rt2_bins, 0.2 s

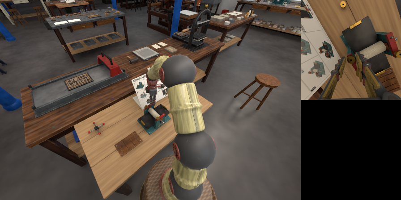R 597 -164 157, 0 0 -100, -96 28 0, 33. Base. Head -29 48. Camera 47 152 898, 58 -32 -75, -48 -88 0

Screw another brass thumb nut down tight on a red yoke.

0 128 128 128 127 129 211 191 128 128 128 128 128
